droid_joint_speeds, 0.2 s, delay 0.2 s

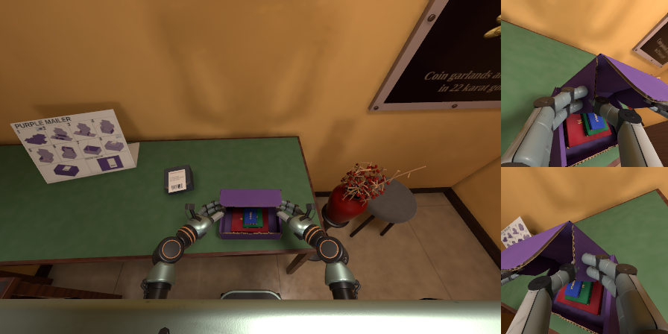R joints -29 -4 114 54 -36 54, 435 -111 172, 79 48 -39, 29 -84 -45, 2, tips 0 -12 147, 12 5 144, -12 10 146. L joints -29 -3 114 54 -36 54, 434 112 171, 79 -48 -39, -29 -84 46, 2, tips 0 12 146, 12 -4 145, -12 -10 146. Torso joints 883. Base. Head 0 53. Camera 122 0 817, 60 0 -80, 0 -100 0

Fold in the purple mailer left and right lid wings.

[0.01, 0.03, -0.60, 1.94, -0.02, -2.22, 1.00, 0.000, 0.000, 0.000, 0.000, 0.000, 0.000, 0.000, 0.000, 0.000, 0.01, 0.02, -0.59, 1.90, -0.04, -2.18, 1.00, 0.000, 0.000, 0.000, 0.000, 0.000, 0.000, 0.000, 0.000, 0.000, 0.000, 0.000, 0.000, 0.00, 0.00, 0.00]
